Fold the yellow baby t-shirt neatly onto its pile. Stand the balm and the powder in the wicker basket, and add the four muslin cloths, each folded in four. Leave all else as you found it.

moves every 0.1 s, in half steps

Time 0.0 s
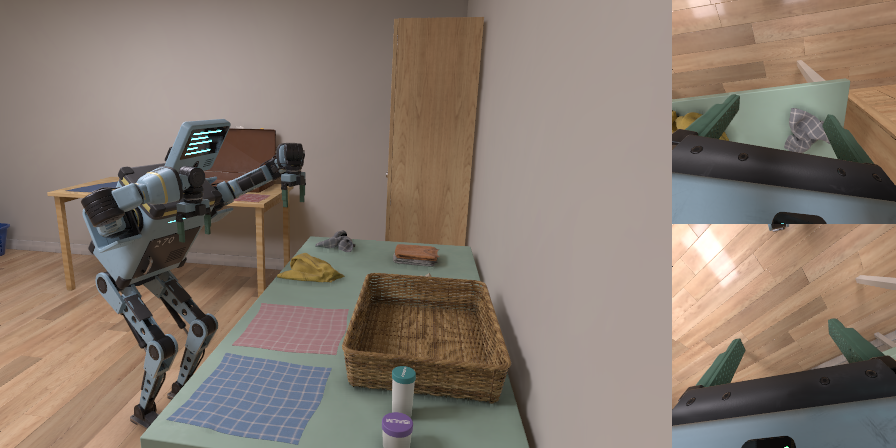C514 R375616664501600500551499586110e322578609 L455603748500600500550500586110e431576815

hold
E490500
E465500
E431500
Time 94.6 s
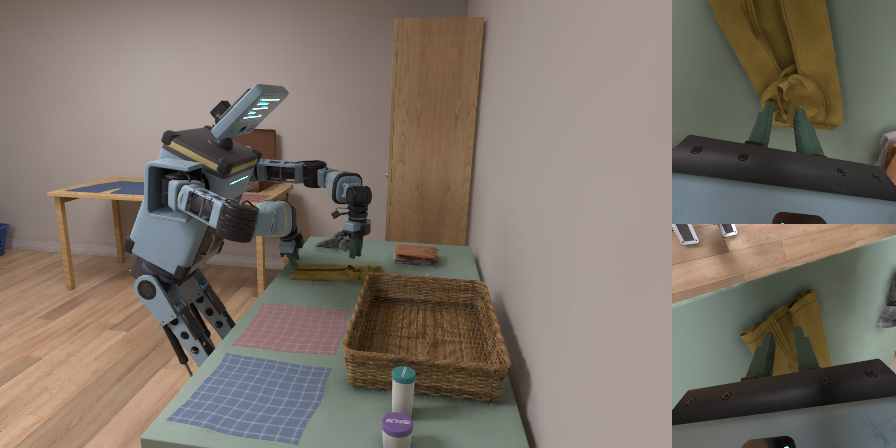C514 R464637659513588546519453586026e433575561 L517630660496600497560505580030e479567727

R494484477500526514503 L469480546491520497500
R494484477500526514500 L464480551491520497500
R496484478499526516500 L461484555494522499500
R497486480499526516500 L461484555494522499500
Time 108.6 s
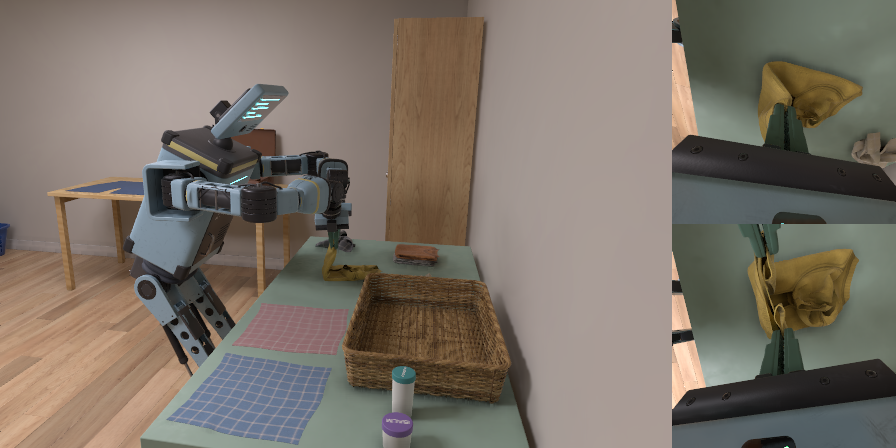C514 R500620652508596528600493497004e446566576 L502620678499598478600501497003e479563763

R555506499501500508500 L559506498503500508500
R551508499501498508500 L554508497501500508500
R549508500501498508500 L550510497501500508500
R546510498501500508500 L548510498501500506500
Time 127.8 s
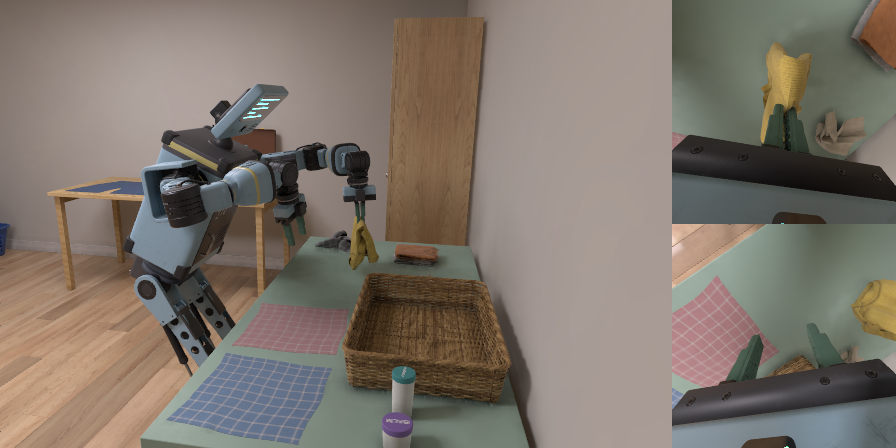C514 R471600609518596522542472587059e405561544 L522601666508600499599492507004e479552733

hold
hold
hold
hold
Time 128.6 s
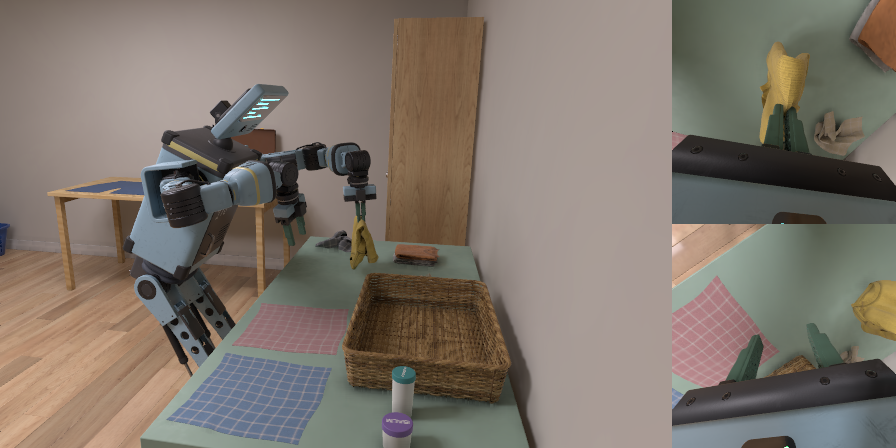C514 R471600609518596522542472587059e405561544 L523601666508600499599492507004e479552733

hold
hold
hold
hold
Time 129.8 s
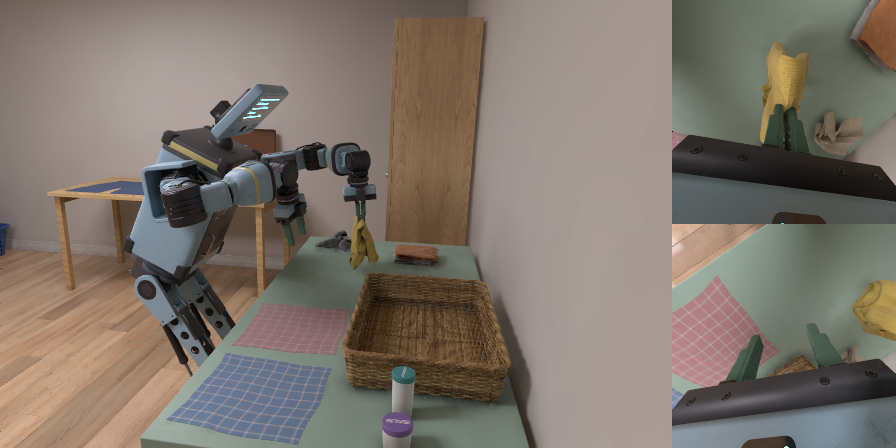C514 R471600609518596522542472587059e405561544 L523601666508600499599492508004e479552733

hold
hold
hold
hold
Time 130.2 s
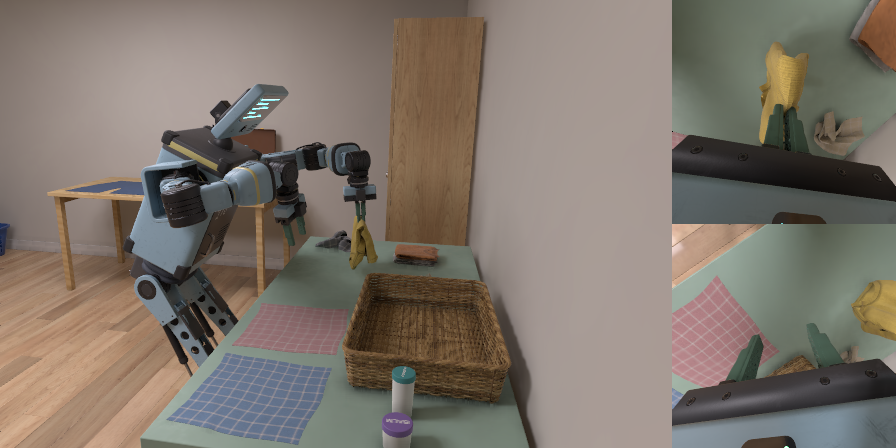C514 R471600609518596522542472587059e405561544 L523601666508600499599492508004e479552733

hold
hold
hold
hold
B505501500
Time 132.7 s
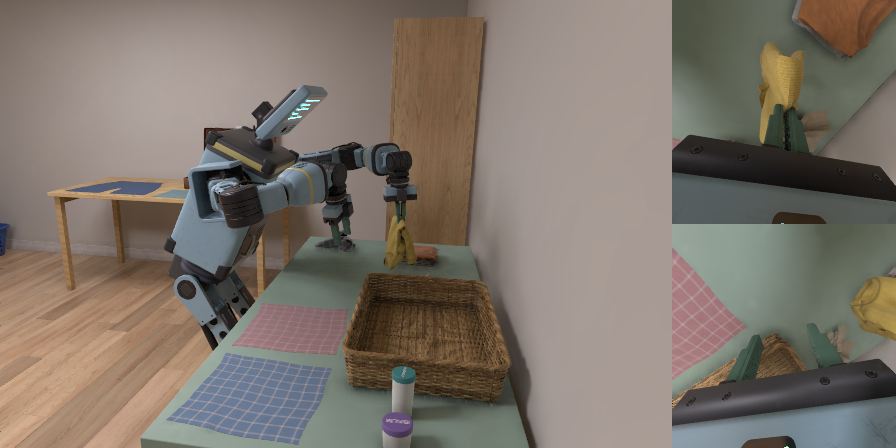C514 R506600610518596522542472586059e440561545 L558601668508600499599492507004e514552734

hold
hold
hold
hold
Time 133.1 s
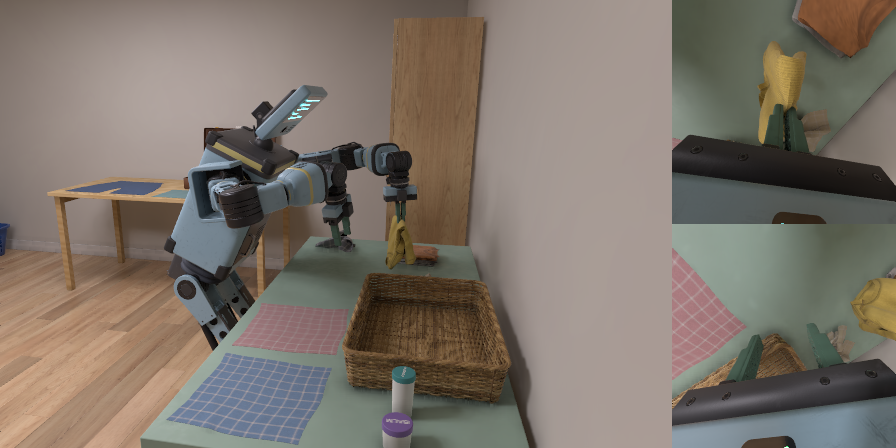C514 R506600610518596522542472586059e440561545 L558601668508600499599492507004e514552734

hold
hold
hold
hold
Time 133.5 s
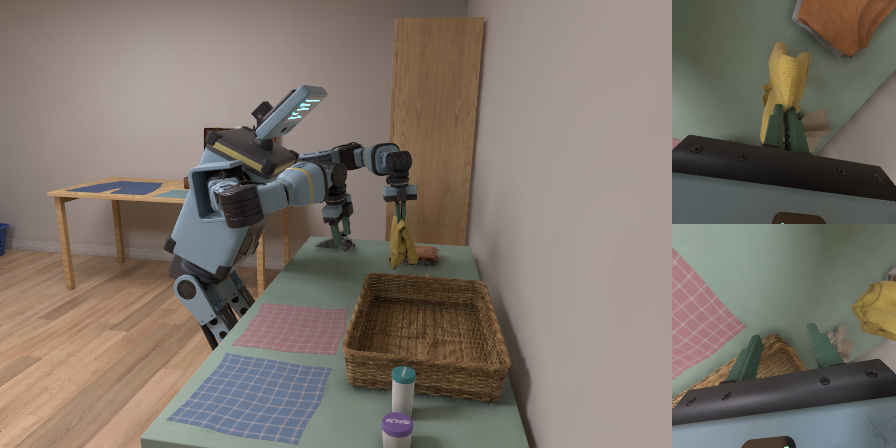C514 R506600610518596522542472586059e440561545 L558601668508600499599492507004e514552734

hold
hold
hold
hold
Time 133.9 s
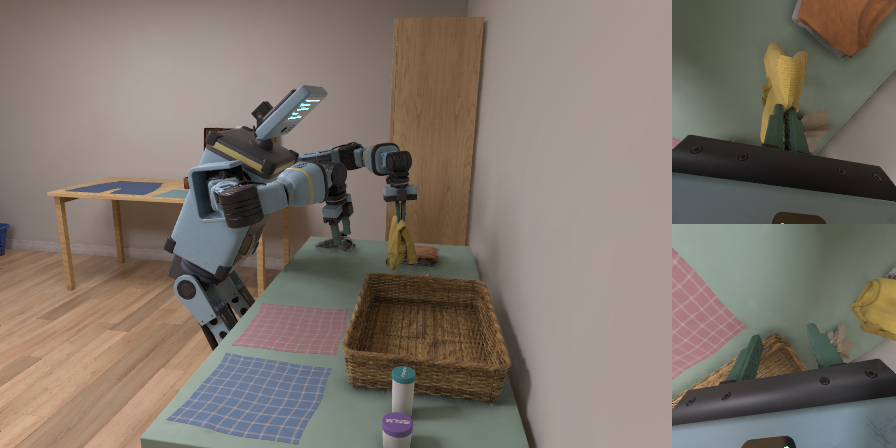C514 R506600610518596522542472586059e440561545 L558601668508600499599492507004e514552734

hold
hold
hold
hold
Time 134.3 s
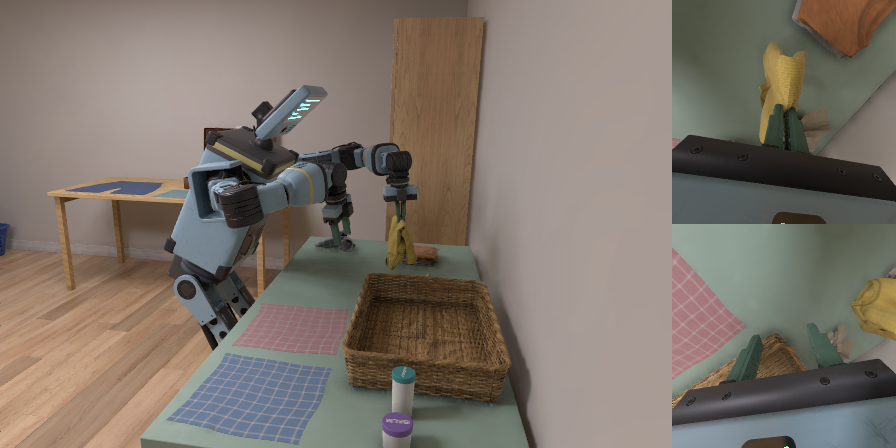C514 R506600610518596522542472586059e440561545 L558601668508600499599492507004e514552734

hold
hold
hold
hold
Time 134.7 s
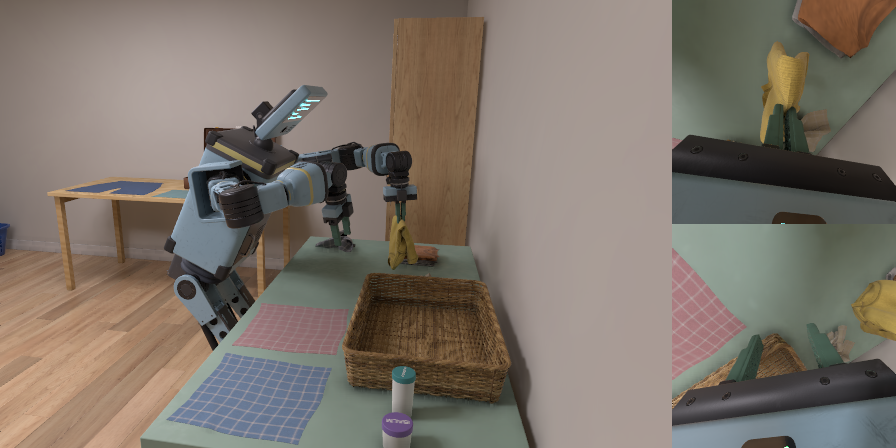C514 R506600610518596522542472586059e440561545 L558601668508600499599492507004e514552734

hold
hold
hold
hold
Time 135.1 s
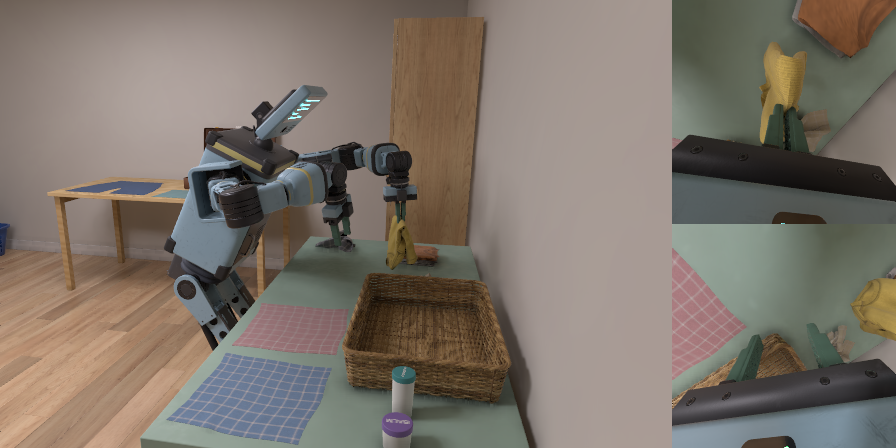C514 R506600610518596522542472586059e440561545 L558601668508600499599492507004e514552734

L503496508498486498500
L509492515496472499500
L509490517494466499500
L509492517493466497500
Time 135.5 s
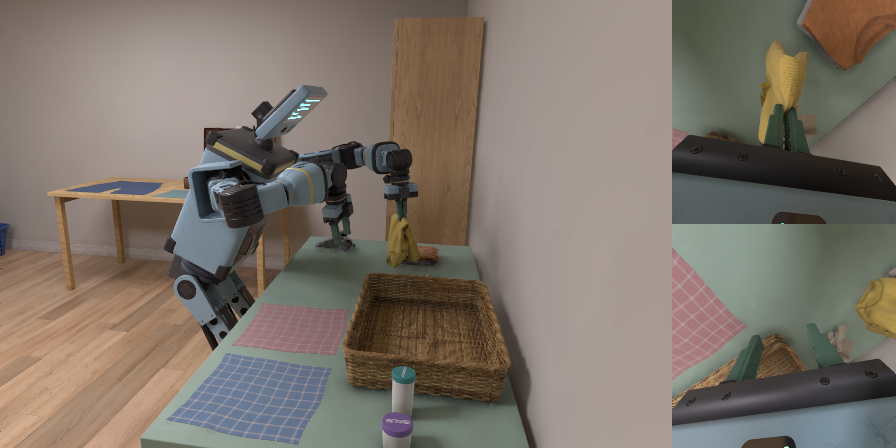C514 R506600610518596522542472586059e440561545 L559600670509600497596492527004e514551737

L509492517495466497500
L509492517496468499500
L511492518496468499500
L511492518493466497500e501490518
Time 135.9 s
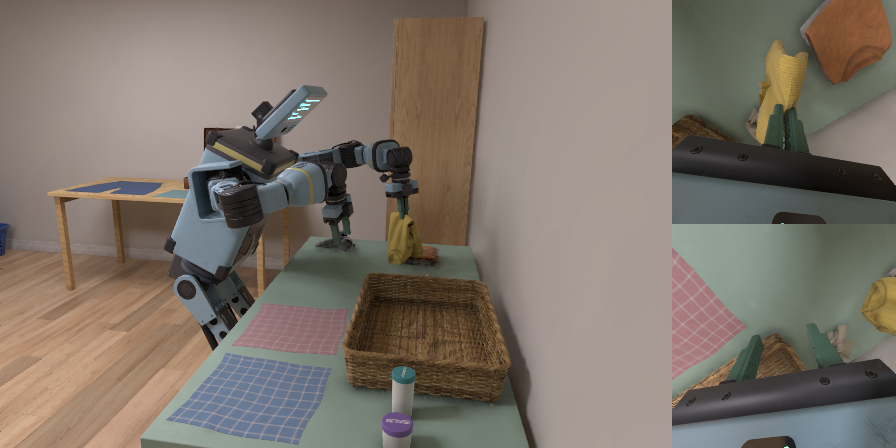C514 R506600610518596522542472586059e440561545 L561598674512599496586491550004e515551741

L509492517493466497500e500490520
L509492517493466497500e499488518
L511492516495466497500e499496516
L511494518496468499500e500494512
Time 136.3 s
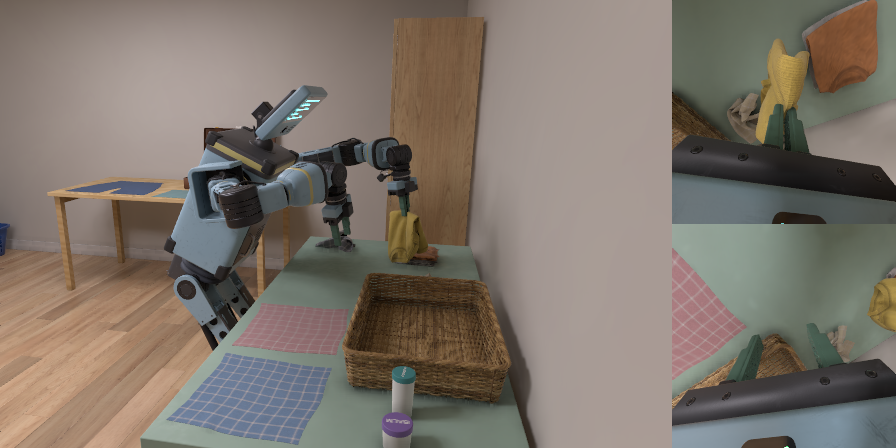C514 R506600610518596522542472586059e440561545 L564596678516599495571492570004e515549745

L509494519494468499500e500494514
L509496517493466497500
L511494516495466497500
L511500518496466499500
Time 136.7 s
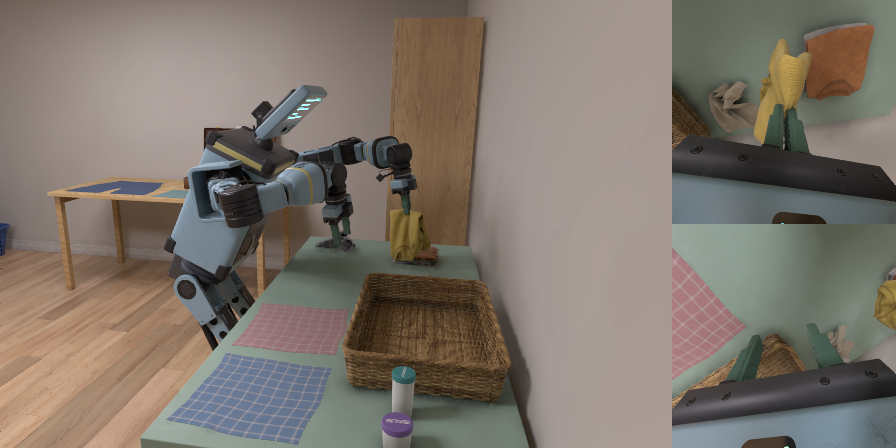C514 R506600610518596522542472586059e440561545 L566596682518598496552494586004e514548748

L511498518493466497500
L509498519493468497500
L509498519491468497500
L511498514489468498500
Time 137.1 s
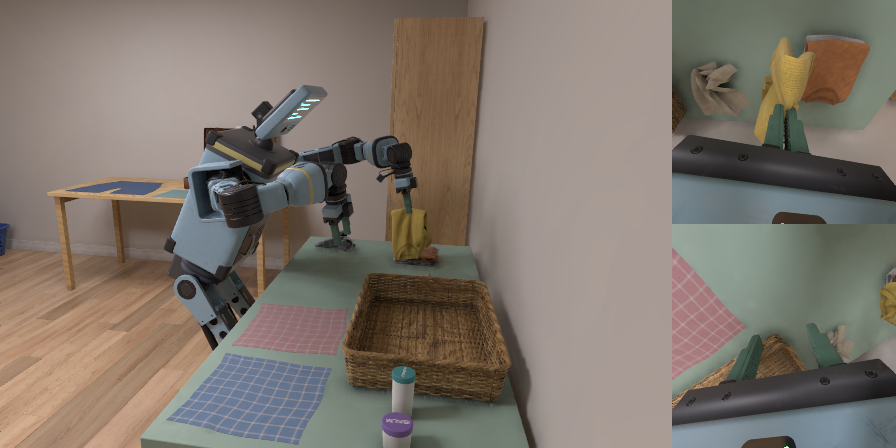C514 R506600610518596522542472586059e440561545 L568595685521598495529499596004e514548752

L511500514487470498500
L511500516487470498500e498496523
L511500516487468498500
L511498516487468498500
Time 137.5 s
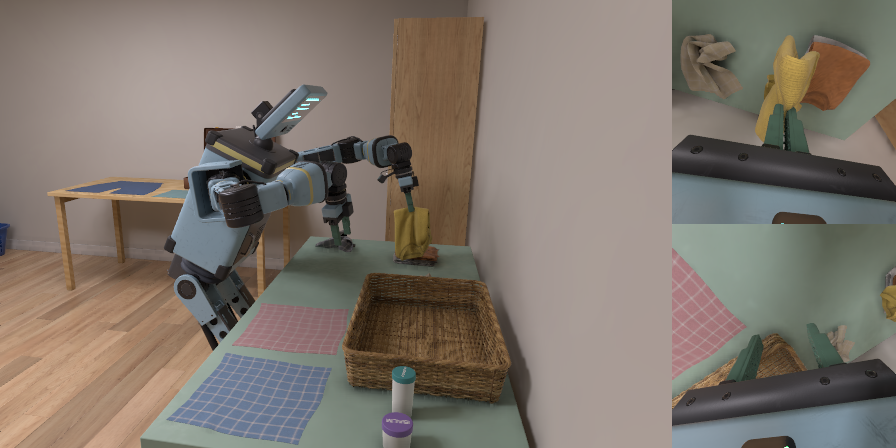C514 R506600610518596522542472586059e440561545 L570595689524597491506507600004e514548756

L511500516487470498500
L513498516486470498500
L511498516486468498500
L511500516487468498500
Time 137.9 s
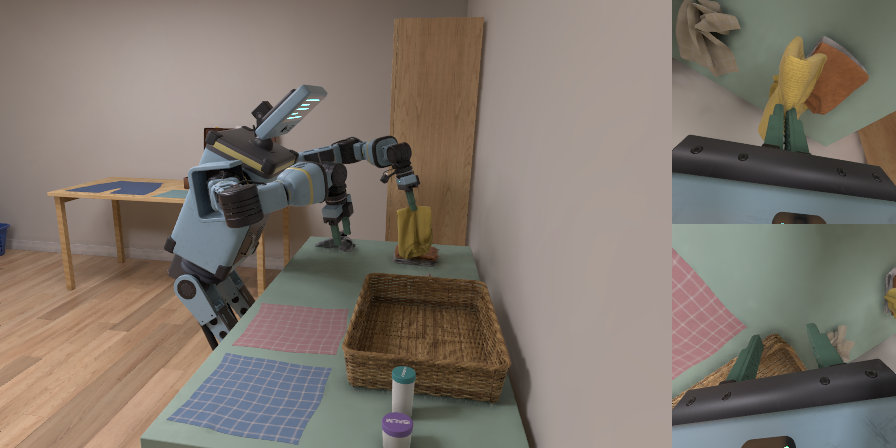C514 R506600610518596522542472586059e440561545 L573595692528595488483517597004e514549761

L511500516487470498500
L511500516487468498500e496500521
L513500516487468498500e495494517
L513500516487470498500
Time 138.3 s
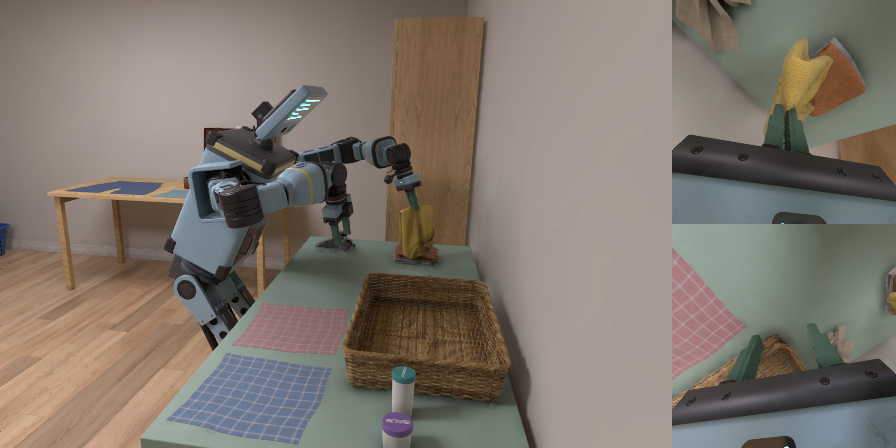C514 R506600610518596522542472586059e440561545 L575595696533593486462526589004e513549765

L513498518487470498500
L511502518487468498500
L511500516487468498500
L511500516487468498500
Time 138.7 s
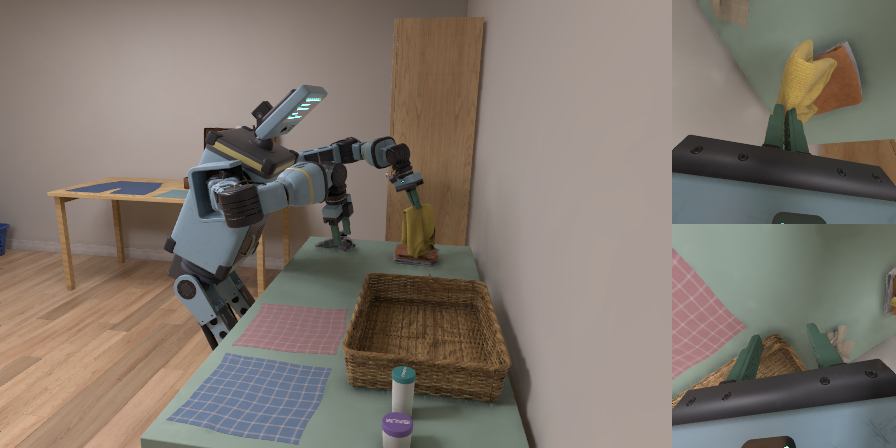C514 R506600610518596522542472586059e440561545 L578595700537592486443535575004e512549769

L513500516487470498500
L513500518487470498500
L511502518487468498500
L511502518487468498500e496500513
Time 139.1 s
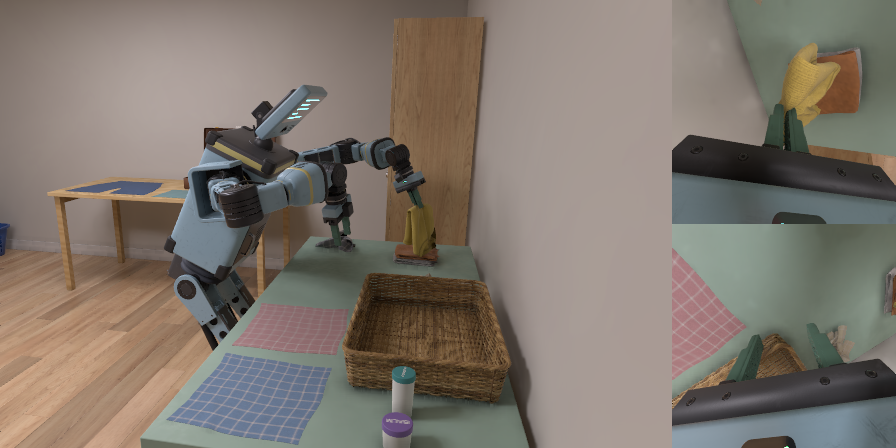C514 R506600610518596522542472586059e440561545 L580596704542590487428542556004e512551772

L513502518487470498500e496496511
L513502518486470498500
L513500518486468498500
L511504518487468498500
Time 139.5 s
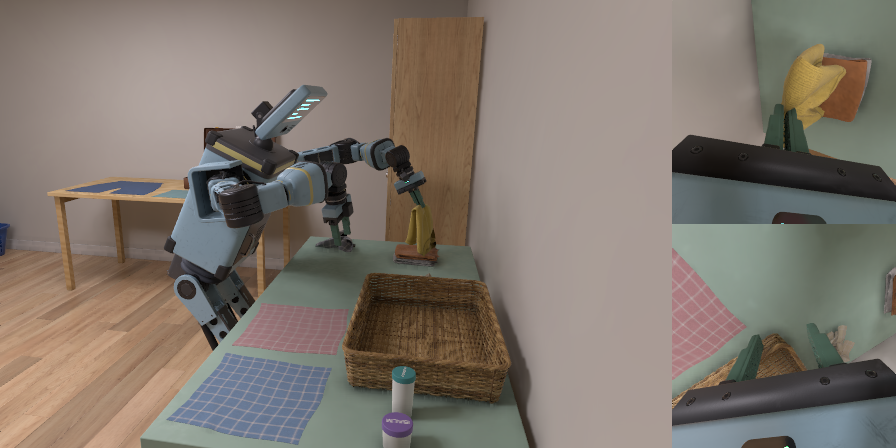C514 R506600610518596522542472586059e440561545 L583596707546588488419547534004e511551774

L511502516487468498500
L511504516489470498500
L508502511494482499500
hold
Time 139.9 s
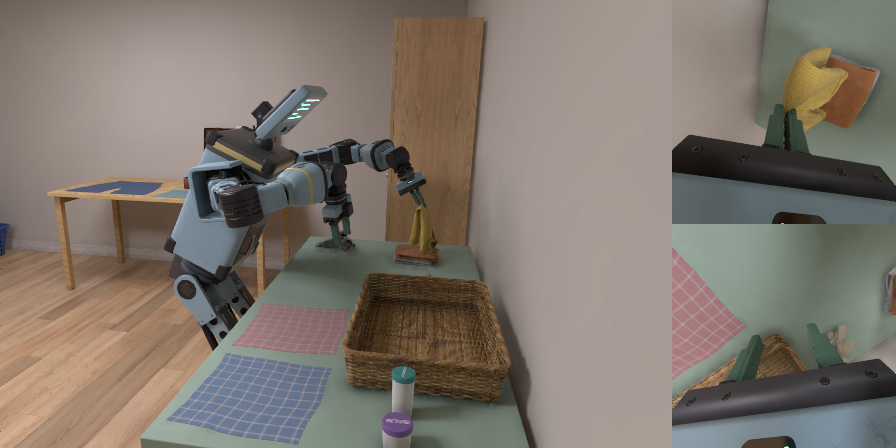C514 R506600610518596522542472586059e440561545 L585597710549587491415550517004e511552775

hold
hold
hold
hold
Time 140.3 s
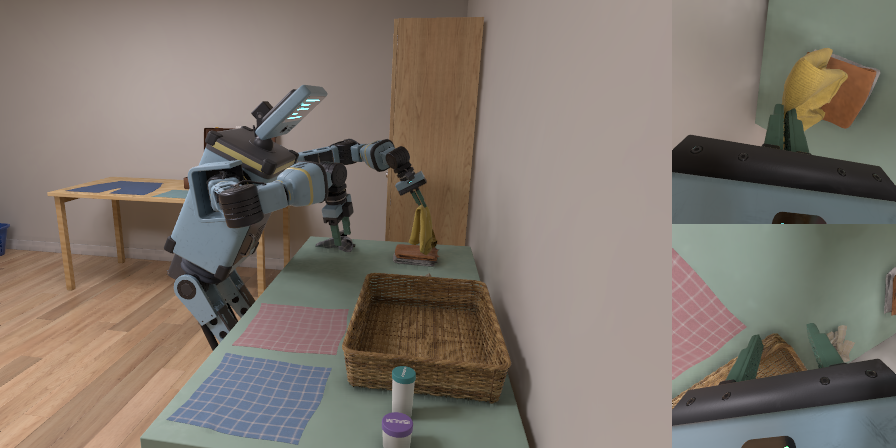C514 R506600610518596522542472586059e440561545 L585597710549587491415550517004e511552775

hold
hold
hold
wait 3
B503500500
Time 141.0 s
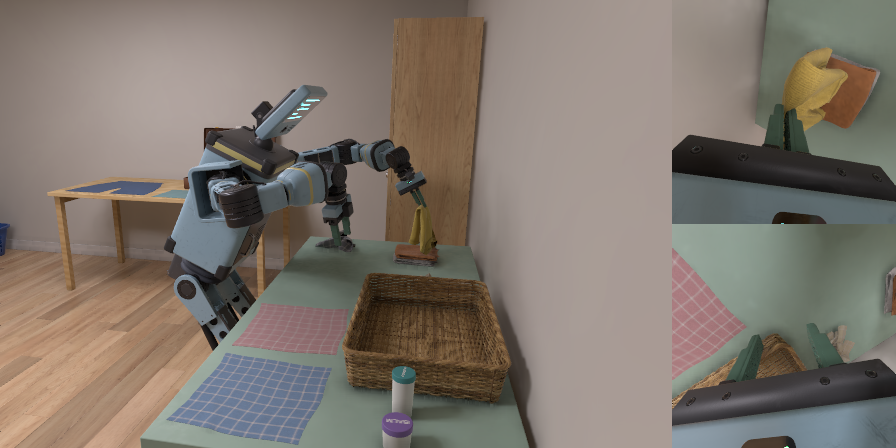C514 R506600610518596522542472586059e440561545 L585597710549587491415550517004e511552775

B515500500
B530500500
B539500501
B537500501
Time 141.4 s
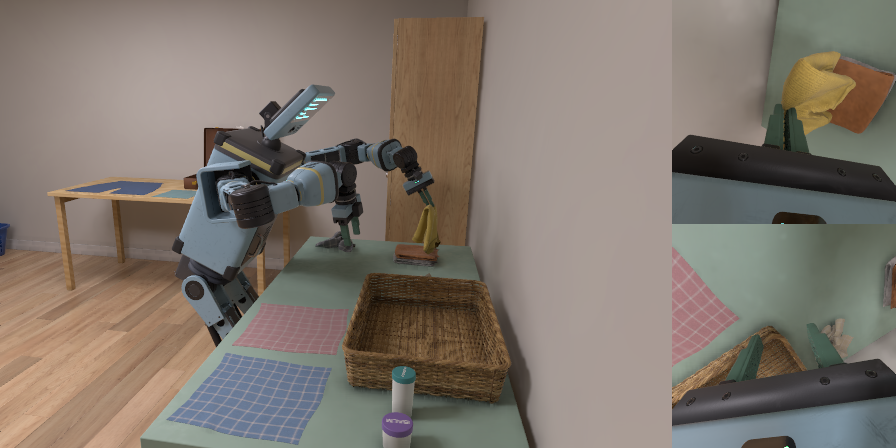C514 R516600608519596522542472586059e450561544 L595596709549587491415550517004e521552774

B524500501
hold
hold
hold
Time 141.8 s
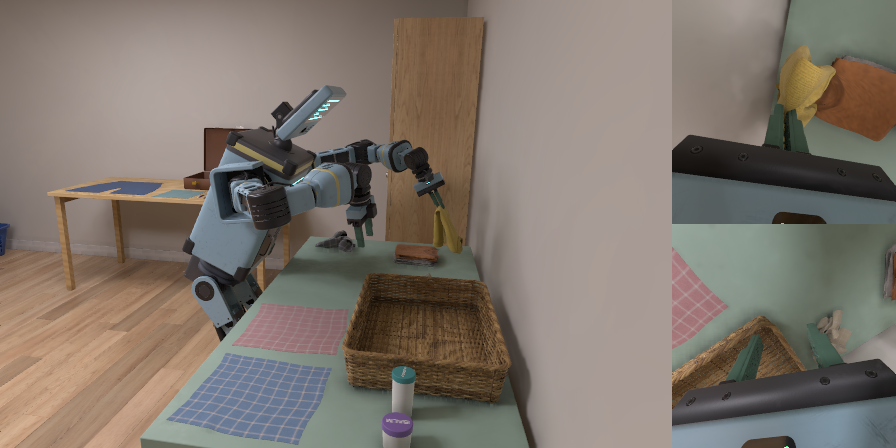C514 R522600608518596522542472587059e457561543 L601596708549587491415550517004e527552773

hold
hold
hold
hold
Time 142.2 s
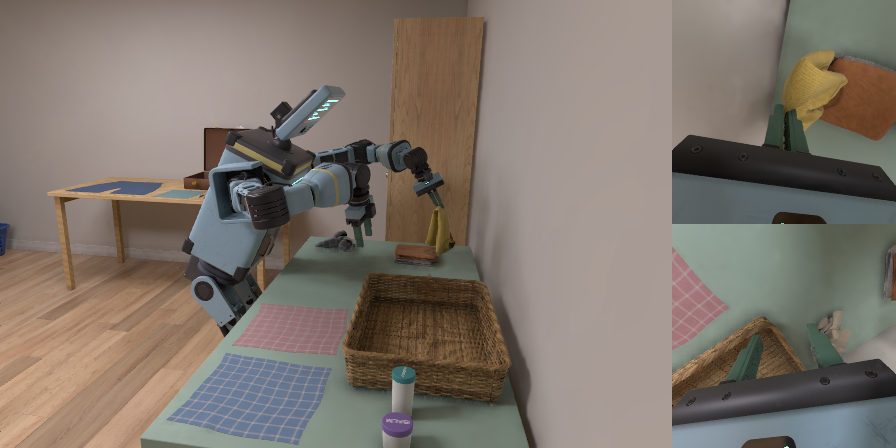C514 R522600608518596522542472586059e456561543 L601597708549587491415550517004e527552773

hold
hold
hold
hold
